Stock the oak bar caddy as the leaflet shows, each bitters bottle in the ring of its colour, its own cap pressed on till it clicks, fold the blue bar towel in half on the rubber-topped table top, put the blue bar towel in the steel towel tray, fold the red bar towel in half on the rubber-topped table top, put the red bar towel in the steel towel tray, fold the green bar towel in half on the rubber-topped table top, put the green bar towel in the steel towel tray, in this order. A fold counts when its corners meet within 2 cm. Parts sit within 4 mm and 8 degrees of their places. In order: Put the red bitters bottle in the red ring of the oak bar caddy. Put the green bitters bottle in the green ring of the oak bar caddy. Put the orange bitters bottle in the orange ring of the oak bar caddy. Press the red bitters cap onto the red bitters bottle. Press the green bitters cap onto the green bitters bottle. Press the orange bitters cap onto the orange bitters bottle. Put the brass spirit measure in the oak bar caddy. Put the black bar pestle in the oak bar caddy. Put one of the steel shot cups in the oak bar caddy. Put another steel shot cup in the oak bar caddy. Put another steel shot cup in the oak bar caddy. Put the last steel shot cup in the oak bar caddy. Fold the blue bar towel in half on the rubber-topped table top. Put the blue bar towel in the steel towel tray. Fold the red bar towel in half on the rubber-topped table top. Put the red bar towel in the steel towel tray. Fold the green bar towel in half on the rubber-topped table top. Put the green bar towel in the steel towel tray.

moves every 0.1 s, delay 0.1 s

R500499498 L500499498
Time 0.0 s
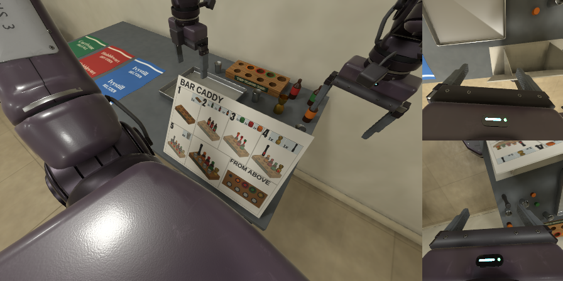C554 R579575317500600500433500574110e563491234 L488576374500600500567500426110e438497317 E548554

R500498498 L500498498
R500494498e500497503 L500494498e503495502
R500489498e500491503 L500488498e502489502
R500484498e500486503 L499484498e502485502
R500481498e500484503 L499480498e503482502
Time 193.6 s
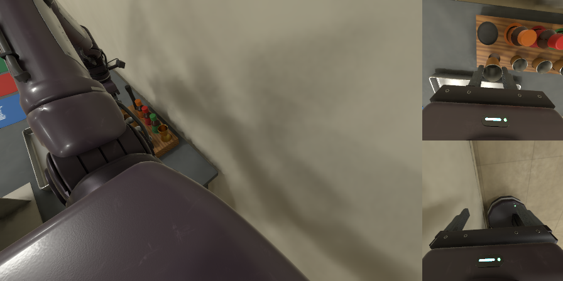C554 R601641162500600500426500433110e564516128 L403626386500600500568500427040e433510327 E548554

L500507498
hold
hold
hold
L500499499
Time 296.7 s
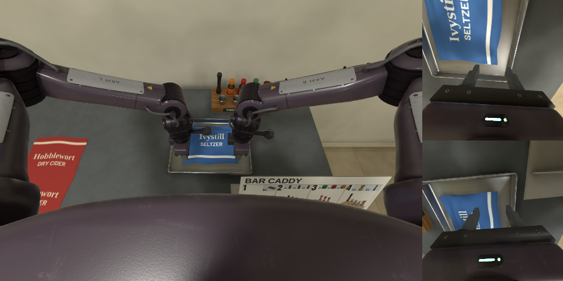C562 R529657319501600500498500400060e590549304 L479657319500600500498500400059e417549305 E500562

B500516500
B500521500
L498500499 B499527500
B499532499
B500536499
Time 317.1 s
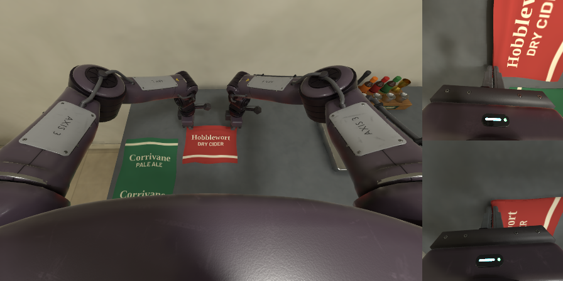C562 R531680360499600500500500400003e564566308 L479679361501600500499500400002e445566309 E500562

R500499498
hold
hold
hold
hold
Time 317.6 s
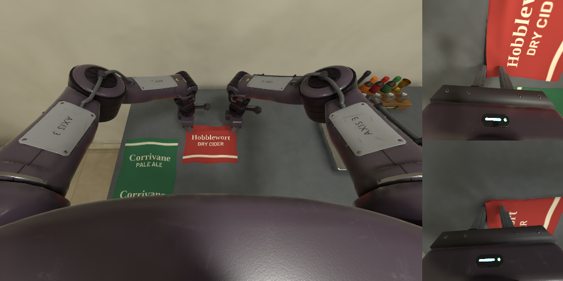C562 R531680360499600499500499400033e564566308 L479679361501600500499500400032e445565309 E500562

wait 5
R500498498 L500498498
R500496498 L500496498
R501493498500501499506 L500493499500499501506
R501489498 L500490499
R500487499500500500511 L500488498500500500511
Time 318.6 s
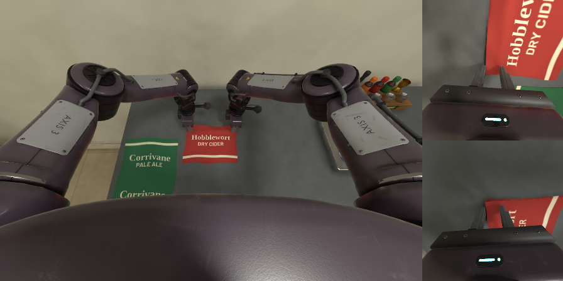C562 R531678360500600499499499400033e564565308 L479677361500600500499500400032e445565309 E500562

R501487498500500500500 L499487498
R500489498501500499503 L499489498500500500513
R500492498 L499492498
R500495498500500500500 L500496498
hold
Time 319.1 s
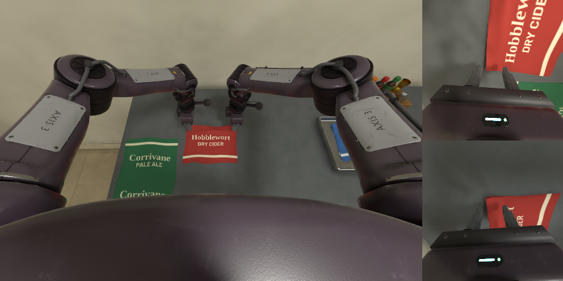C562 R531672360501600500499500400045e567561309 L479672361500600500499500400045e442561310 E500562

hold
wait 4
L500498498
hold
hold
L499499498
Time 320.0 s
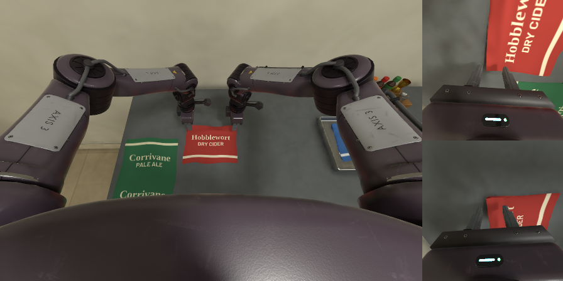C562 R531672360500600500499500400045e567561309 L479672361500600500499500400045e442561310 E500562

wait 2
R500500499 L500500499
R500502500 L500502500
R500505500 L500505501
R500508501 L500508502501500501500
R500511501 L499511502
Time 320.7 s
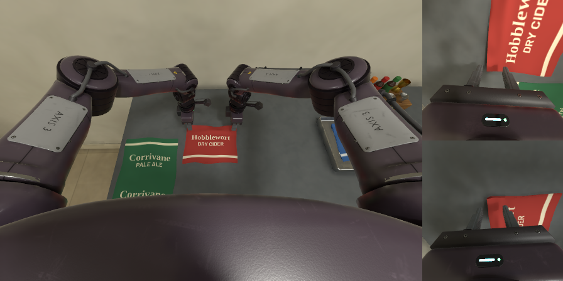C562 R531673361500600500499500400045e566562309 L479673362500600500499500400045e443562310 E500562

R500512501 L500512502
R500511500 L500511501
R500509499 L500509499
R500505499 L499506499
R500503498 L499503498
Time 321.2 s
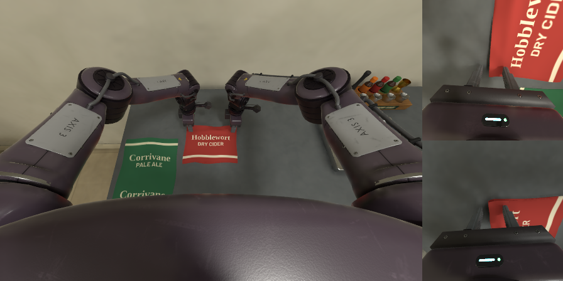C562 R530680362500600500499500400045e561567308 L479680363499600500499500400045e448567308 E500562

R500501498
L500499498
hold
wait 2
R500499498 L499500498
R500501498 L499501498
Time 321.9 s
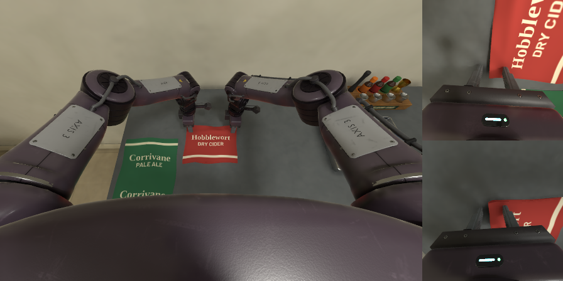C562 R530681362500600500499500400045e561568308 L479681363499600500499500400045e449568308 E500562

L500501498
R501501498 L500501498
R501501498 L499501497
R500502497500500500494 L499501497500500500494
hold
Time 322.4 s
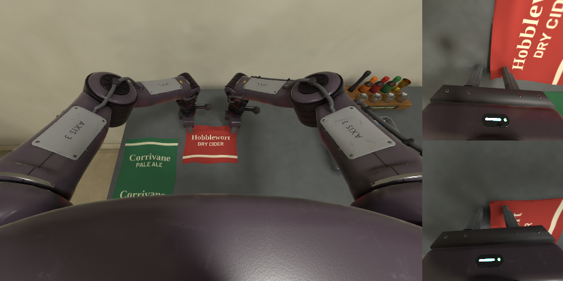C562 R530682362500600500499500400045e560569308 L479682363499600500499500400045e450569308 E500562

hold
hold
R501501499500500500494 L499501499500500500494
R501501498 L500501498
R501501498501500500494 L500501497501500500493
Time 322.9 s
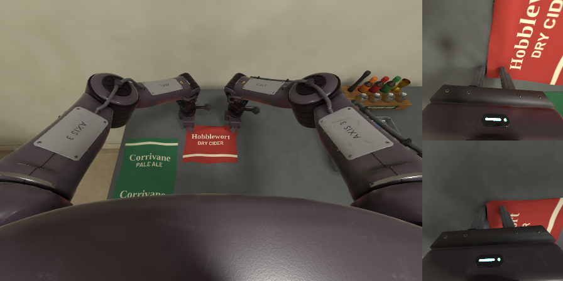C562 R530682362500600499499499400033e559569308 L479682364499600500499500400033e450570308 E500562

R501501497 L499501496
R501501496500500500494 L499501496500500499494
R501501495 L499501495
R501501495501500500496 L500502494500500500496
R501501494 L499502492
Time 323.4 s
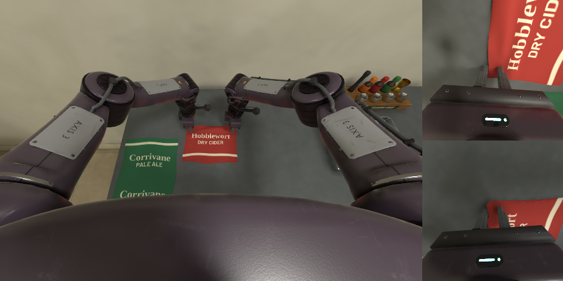C562 R530682361500600499499499400018e561569308 L479682363500600501499501400018e448569308 E500562

R501501494 L499501491
R501501493 L499501492499500500497
R501501494499500500493 L499502493500500500492
hold
R501502496500500500496 L499501497500500500496
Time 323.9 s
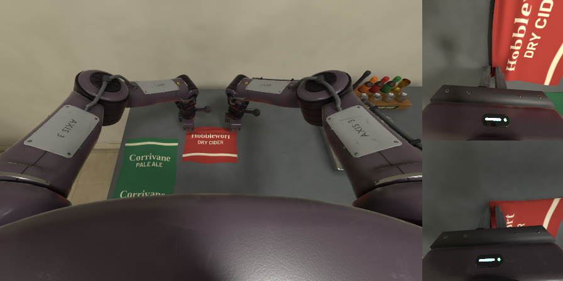C562 R530682360500600500499500400012e563568308 L479682361500600501499501400009e446568309 E500562

hold
R501502496499500500497 L499502497499500500497
hold
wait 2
R501501496
R501502497 L499502498
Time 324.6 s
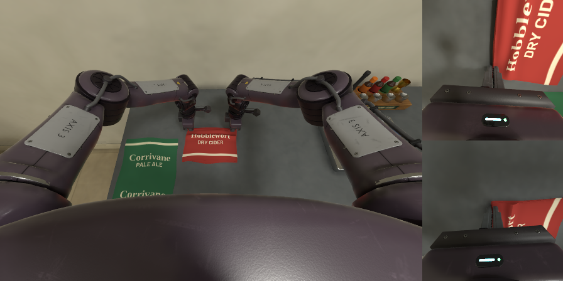C562 R530682360500600500499500400003e563568308 L479682361500600500499500400002e446568309 E500562

R501502498 L499502499
R501502498500500500500
hold
hold
R501500498 L499500499
R501499497 L499499498
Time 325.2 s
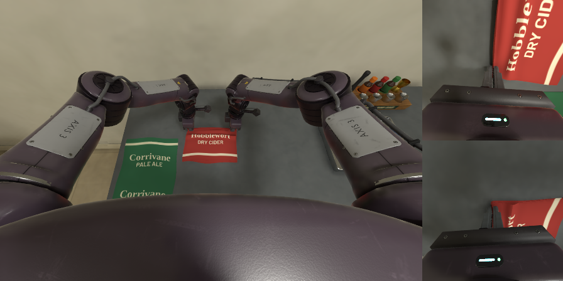C562 R530682360500600500499500400003e563568308 L479682361500600500499500400002e447569309 E500562

R501495497 L499495497
R501491496 L500491496
R501487495 L499487495
R500484494 L499484495
R500481493 L499481494
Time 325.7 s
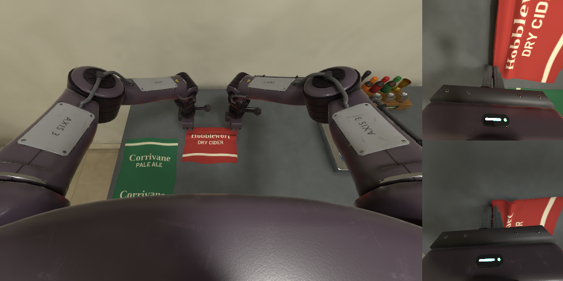C562 R530679359500600500499500400003e566566308 L479679360500600500499500400002e443566309 E500562

R501480492 L499479492
R501478490 L499478490
R501477487 L500477487
R500477485 L500477485
R500478483 L499478483
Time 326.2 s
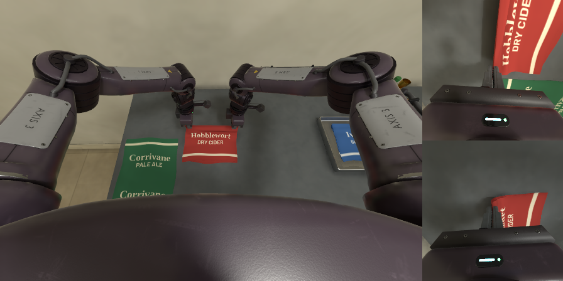C562 R531668354500600500499500400003e575558308 L479668356500600500499500400002e435558309 E500562

R500478483 L499478483
R500478483 L499478482
R501479482 L500479482
R501479482 L500479482
R501479482 L500479482
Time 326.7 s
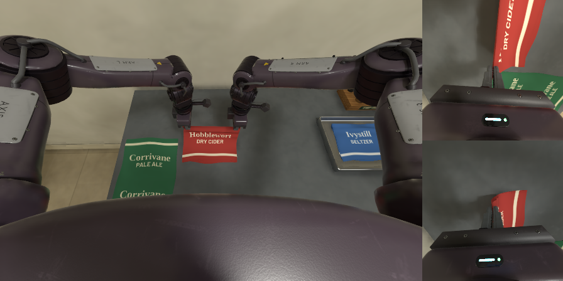C562 R530656346500600500499500400003e583551307 L479656347500600500499500400002e426550308 E500562

R500480481 L499480481
R500481480e506486498 L499480481e492486496
R500481480e505487497 L500481480
R500481480 L499482479
R500482479 L499482479
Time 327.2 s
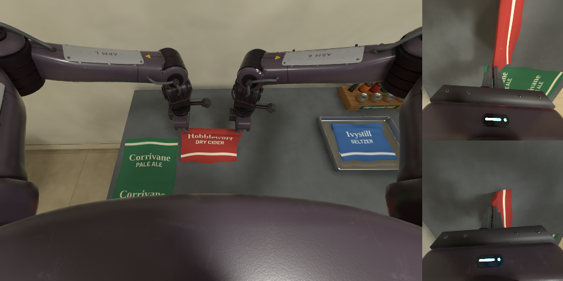C562 R530644336500600500499500400003e590543304 L479644337500600501499501400002e419543306 E500562

R501483478 L500482479
R501483478 L500483478
R500483479e503486497 L500483478e496490496
R500483478e500480497 L499483479e499485496
R500483478e502484496 L499483479e498481495
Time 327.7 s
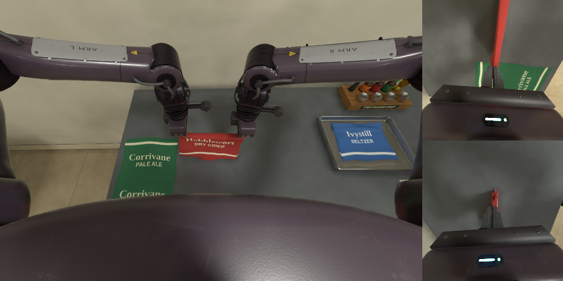C562 R530635325500600500499500400003e595538301 L478635326500600500499500400002e414538303 E500562

R500482479e504489495 L499482479e498484495
R501483482e502486495 L500483481e496488495
R501485484e499482496 L500485483e500487495
R500486486 L499486486e502482495
R500488488 L499488488
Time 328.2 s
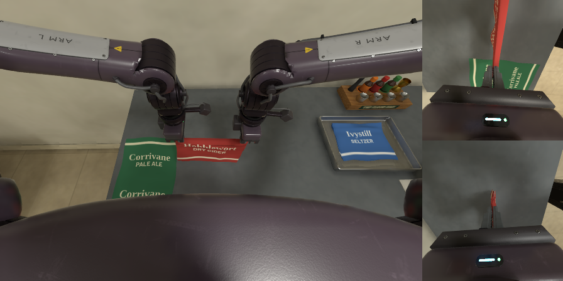C562 R530626315500600500499500400003e597528298 L478626316500600500499500400002e412529300 E500562

R500491490 L500490490
R500493492 L500492493
R500494495 L500495495
R500496497 L500497496
hold
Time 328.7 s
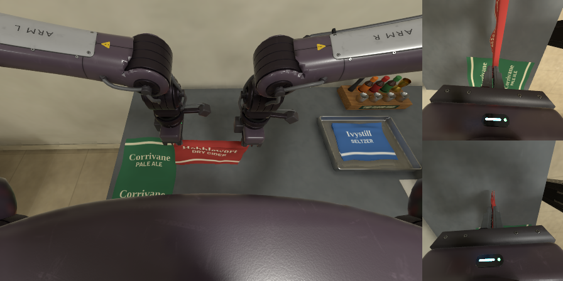C562 R530621310500600500499500400003e598526297 L478621312500600500499500400002e411524298 E500562

hold
hold
hold
hold
hold
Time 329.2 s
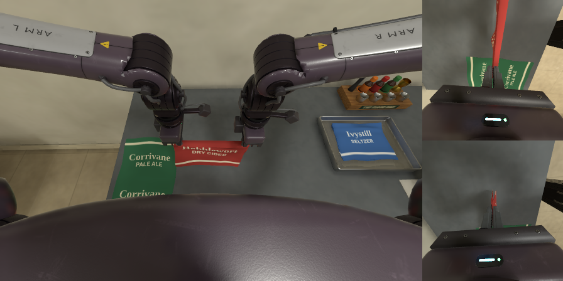C562 R530621310500600500499500400003e598526297 L478621311500600500499500400002e411524298 E500562

hold
hold
hold
hold
hold
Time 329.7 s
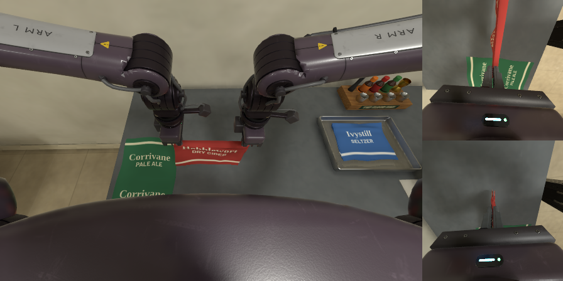C562 R530621310500600500499500400003e598526297 L478621311500600500499500400002e411524298 E500562

hold
hold
hold
B500498500
B500494500
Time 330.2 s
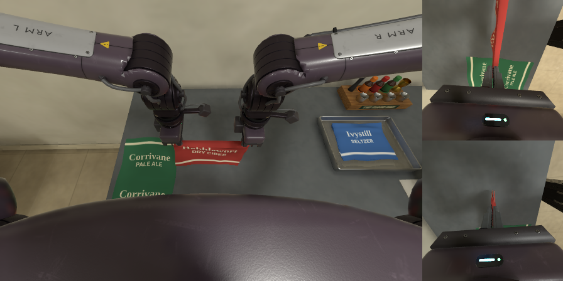C562 R530621310500600500499500400003e598526297 L478621311500600500499500400002e411524298 E500562

B500489500
B500483500
B501477500
B501472500
B500467500
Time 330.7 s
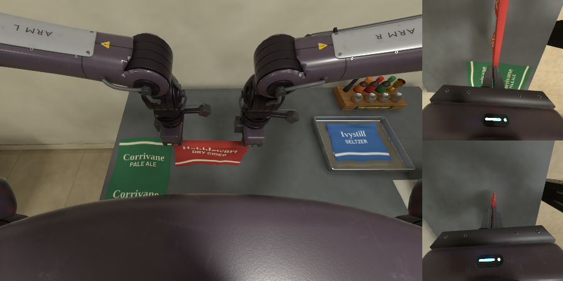C562 R531621310500600500499500400003e597526297 L479621311500600500499500400002e410524298 E500562

B500463500
B501459500
B501455501
L501500500 B501451501
B501447500
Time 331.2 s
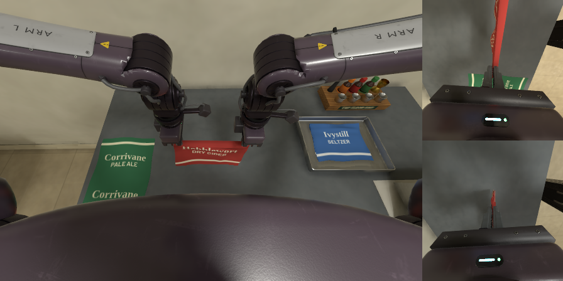C562 R530621310500600500499500400003e596526297 L478621311500600500499500400002e409524298 E500562

B501444500
B501441500
B501439500
R501499498 B501437500
B501436501
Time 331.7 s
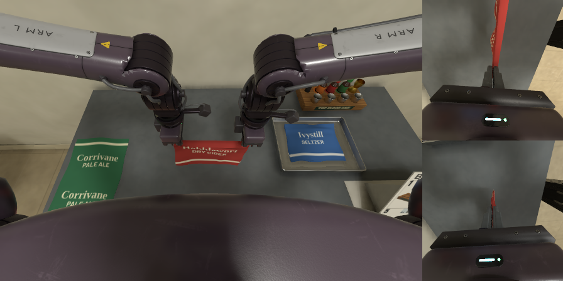C562 R530621310500600500499500400003e595526297 L478621311500600500499500400002e408524298 E500562

B501435501
B501434500
B501434500
B502434501
B502435500
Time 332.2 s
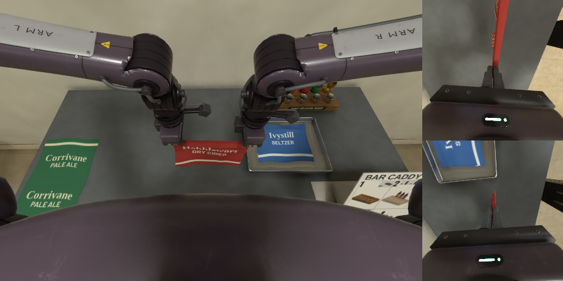C562 R530621310500600500499500400003e594526297 L478621311500600500499500400002e407524298 E500562

B501436500
B501438500
B501440501
B501443500
B501445500
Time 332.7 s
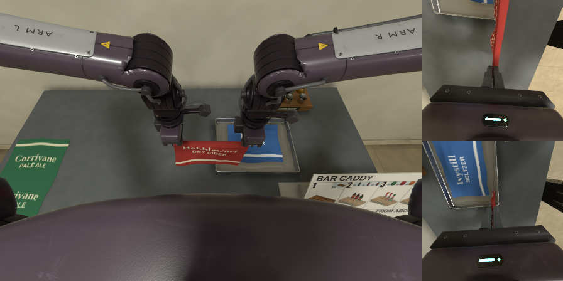C562 R530621310500600500499500400003e594526297 L478621311500600500499500400002e408524298 E500562

B501449500
B501452501
B501456501
B500461500
B500466500
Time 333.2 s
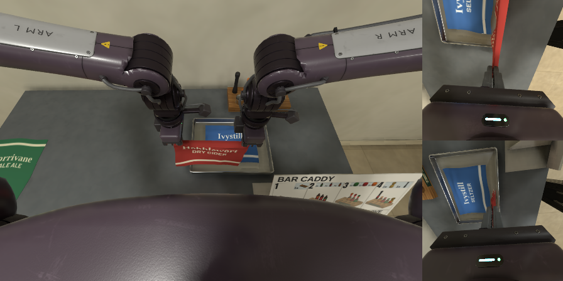C562 R530621310500600500499500400003e595526297 L478621311500600500499500400002e408524298 E500562

B501470500
B501475500
B500480500
B500485500
L498499498 B500491500
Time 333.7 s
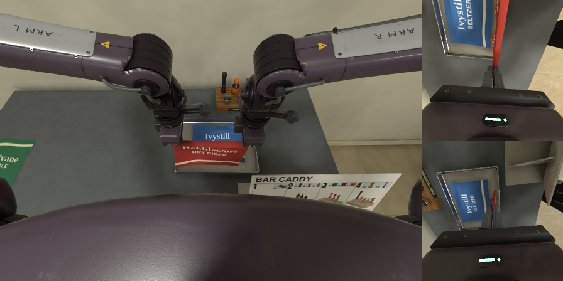C562 R530621310500600500499500400003e596526296 L478621311500600500499500400002e409524298 E500562

B500496500
hold
hold
hold
hold
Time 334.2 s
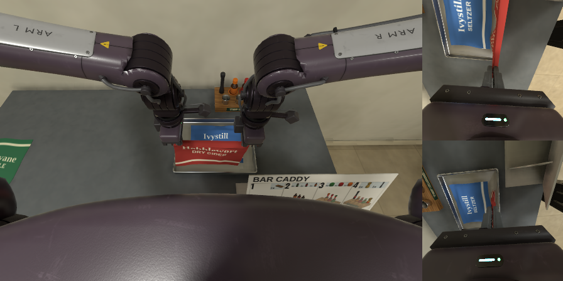C562 R530621310500600500499500400003e598526297 L478621311500600500499500400002e411524298 E500562

hold
hold
hold
hold
hold
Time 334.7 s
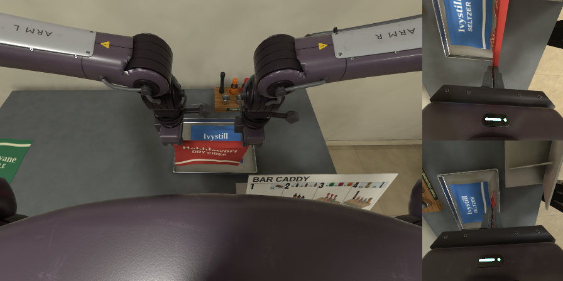C562 R530621310500600500499500400003e598526297 L478621311500600500499500400002e411524298 E500562

hold
R500500499 L500500499
R501502499 L501502499
R502504500 L501504500
R503506501 L502506500
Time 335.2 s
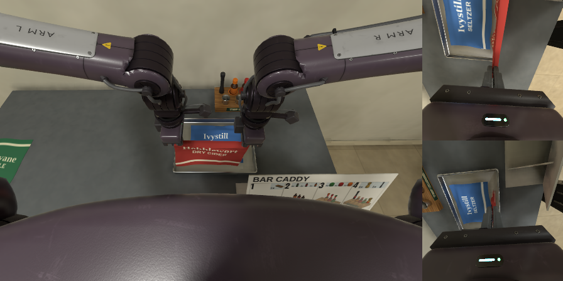C562 R530621310500600500499500400003e598526297 L479622311500600500499500400002e411525299 E500562

R504508502 L503508500
R504510502 L503510501
R505512502 L504512502
R506514503 L504514501
R506516505 L505516502
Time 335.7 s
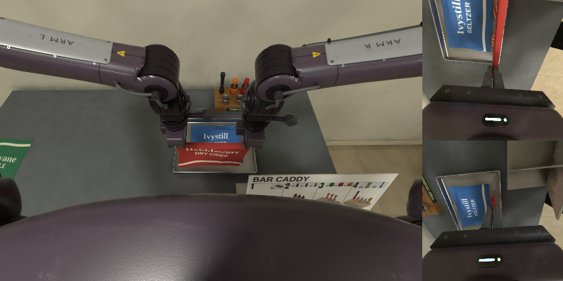C562 R533627312500600500499500400003e599529297 L481627312500600500499500400002e414528301 E500562

R506518506 L505518503
R504517509 L503519505
R501516512 L501518507
R500514514 L501516511
R500513515 L500514514e507505504
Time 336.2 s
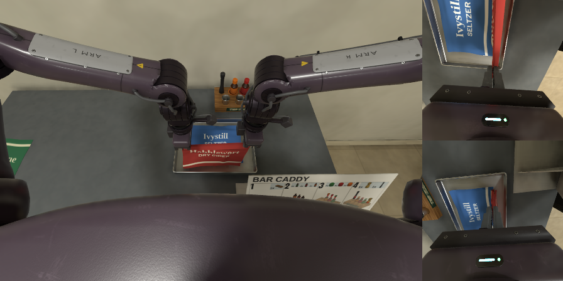C562 R534637317500600500499500400003e598534299 L482637316500600500499500400002e418534304 E500562

R500512516e490503506 L499513515
R500512515e491504506 L500512516
R500512515e491508506 L500512515
R500514515e491508506 L500512515
R500514515 L499513515
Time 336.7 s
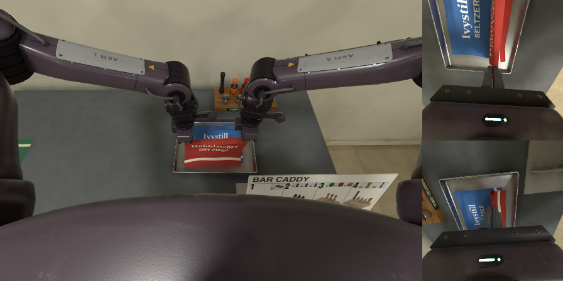C562 R535644326500600500499500400003e594538302 L483645325500600500499500400002e422537306 E500562

R500514514 L499514514
R500514514 L500514513
R500514513 L500514514
R501514514 L500514514
R501515514 L500514513
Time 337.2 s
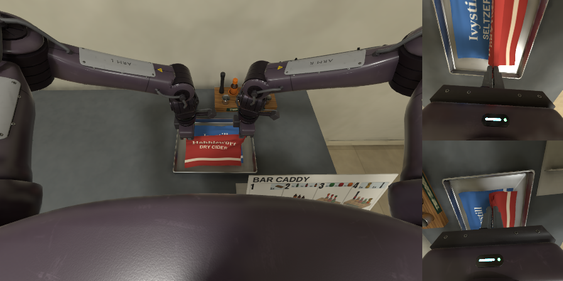C562 R535653335500600500499500400003e590542304 L483653333500600500499500400002e426542308 E500562

R500515514 L500514513
R500515513 L499514513
R500514513 L500515513
R500514513 L500515513
R500515514 L499514513
